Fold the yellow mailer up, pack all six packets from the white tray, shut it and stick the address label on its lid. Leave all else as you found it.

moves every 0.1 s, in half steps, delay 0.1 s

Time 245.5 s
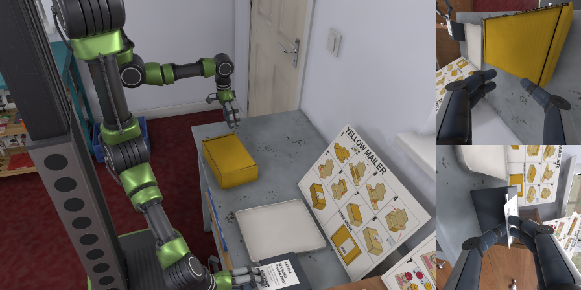C539 R522721380593526526525403507000t500495644i512507646m488507646e435645429 L508703538524574437474567569040t500529646i512472647m488472646e415644541

hold
R497502500500500500500
hold
R490500498
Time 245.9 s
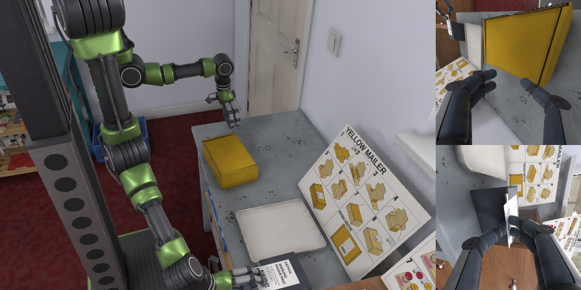C539 R522721380593526526525403507000t500495644i512507646m488507646e435645429 L508703538524574437474567569040t500529646i512472647m488472646e415644541

R480496496
R471494494
R462492491
R444482488
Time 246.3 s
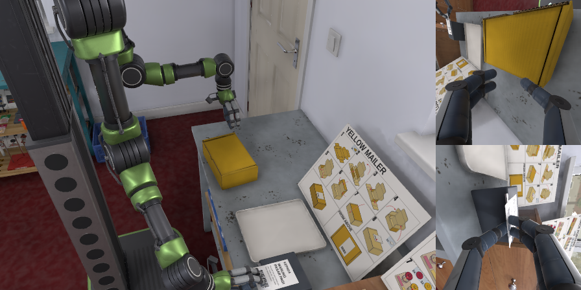C539 R520721379593526526525403507000t500496643i512507646m488507647e434645430 L508703538524574437474567570040t500529646i512472647m488472646e415644541

R426468488t500519489i500479489m500477488 L494498500
R404456488
R394448489t500515492i500478488m500475486
R407454491
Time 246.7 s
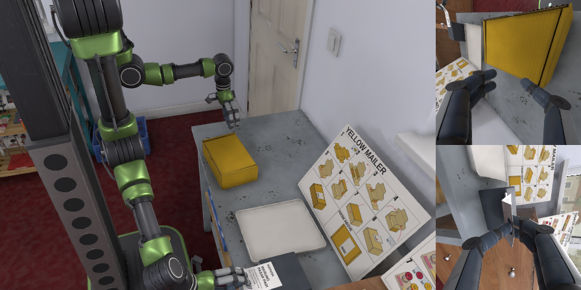C539 R507715377593526526525404507000t500498641i512508647m488508648e431645435 L507703538524574437474567570040t500529646i512472647m488472646e415644541

R435468496
hold
hold
R496498498t500514493i500477487
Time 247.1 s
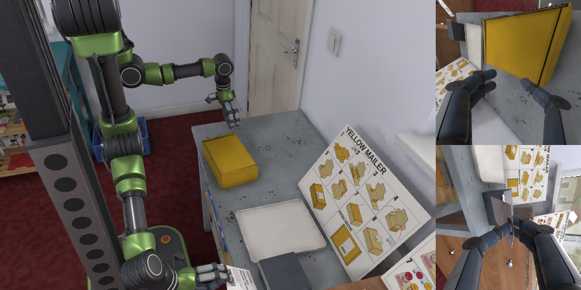C539 R499711376593526526525403507000t500498641i512508647m488508648e431645439 L507703538524574437474567569040t500529646i512472647m488472646e415644541

hold
hold
R523462517498492501500
R549428537497484505500
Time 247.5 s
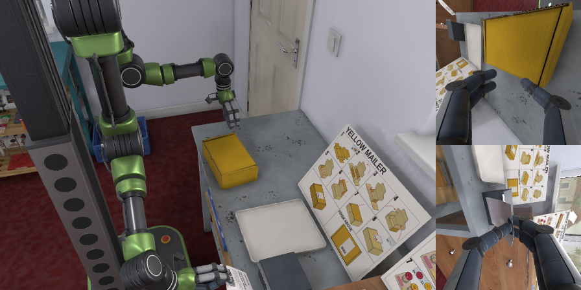C539 R500711376593526527525403507000t500498642i512508647m488508648e431645439 L507703538524574437474567570040t500529646i512472647m488472646e415644541

R574410563495476510500
R587414581495472512500t500514494m500474485
R595426595495470515500
R598438603495470515500
